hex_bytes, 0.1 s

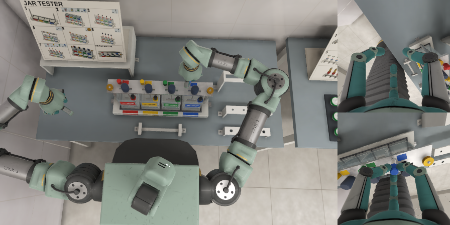R 93 1007 397, 2 100 -1, 67 -2 -74, 14, tips 0 -14 146, 14 8 147, -12 7 146. L -430 983 262, 1 100 0, 4 0 100, 47, tips 0 31 147, 27 -16 147, -27 -16 147. Base. Camera 1283, 0 97 24, 100 0 0

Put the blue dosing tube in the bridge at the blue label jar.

7FD80088D800800800FFF800800800800800800800800800800800800800800800AB0800800800800800800800800800800800800
